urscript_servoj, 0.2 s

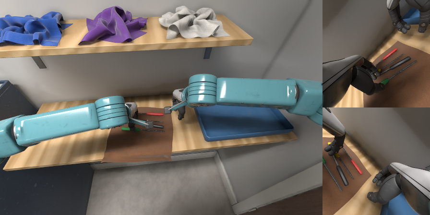R joints 86 38 -89 115 41 -78 78, 522 -117 62, 0 0 -100, 100 6 0, 30, tips 15 24 124, 21 69 125, 4 70 125. L joints 76 27 -84 112 32 -86 79, 504 57 34, 0 0 -100, -100 7 0, 23, tips 15 -28 125, 22 -66 126, 4 -65 125. Torso joints 257. Base. Camera 167 -9 490, 67 -8 -74, -12 -99 0
servoj([1.5029, 0.6589, -1.5542, 1.9985, 0.7187, -1.3683, 1.3569]) # right
rq_move(175) # right
set_thumb([0.015, 0.024, 0.124]) # right
set_index([0.021, 0.069, 0.125]) # right
set_middle([0.004, 0.070, 0.125]) # right
servoj([1.3253, 0.4728, -1.4614, 1.9495, 0.5617, -1.4972, 1.3792]) # left
rq_move(195) # left
set_thumb([0.015, -0.028, 0.125]) # left
set_index([0.022, -0.066, 0.126]) # left
set_middle([0.004, -0.065, 0.125]) # left
set_torso([0.257])
set_base([0.000, 0.000, 0.0000])

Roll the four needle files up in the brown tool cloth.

servoj([1.5002, 0.6230, -1.5501, 1.9568, 0.7146, -1.3844, 1.3753]) # right
servoj([1.3447, 0.5031, -1.4398, 1.9402, 0.5972, -1.4713, 1.3348]) # left
set_base([0.000, 0.000, 0.0001])
